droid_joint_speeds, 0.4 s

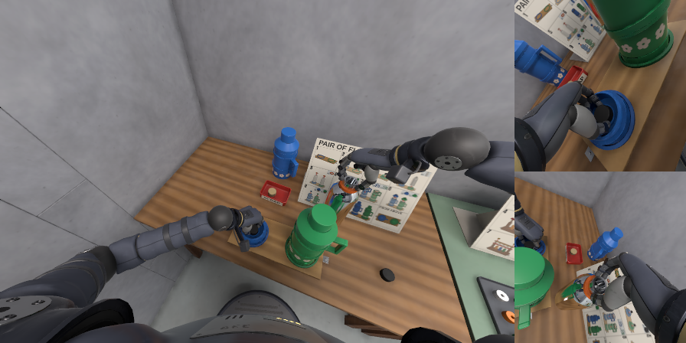R joints 115 76 -115 129 -99 51 -158, 448 -240 1092, 0 0 -100, 82 57 0, 35, tips 13 22 124, 24 70 125, 6 73 126, -10 42 56, -22 42 51. L joints 25 35 -63 112 28 -55 16, 400 40 818, 0 0 -100, -64 77 0, 19, tips 15 -23 124, 15 -70 125, 7 -45 63, -10 -43 56, -22 -42 51. Torso joints 773. Base. Camera 128 5 1482, 65 5 -75, 7 -100 0

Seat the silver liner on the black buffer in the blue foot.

[0.00, 0.00, 0.00, 0.00, 0.00, 0.00, 0.00, 0.79, 0.000, 0.000, 0.000, 0.000, 0.000, 0.000, 0.000, 0.000, 0.000, 0.000, 0.000, 0.000, 0.000, 0.000, 0.000, 0.00, 0.00, 0.00, 0.00, 0.00, 0.00, 0.00, 0.80, -0.003, 0.036, 0.007, -0.004, -0.032, 0.008, 0.000, 0.000, 0.000, 0.000, 0.000, 0.000, 0.000, 0.000, 0.000, 0.000, 0.000, 0.000, 0.000]
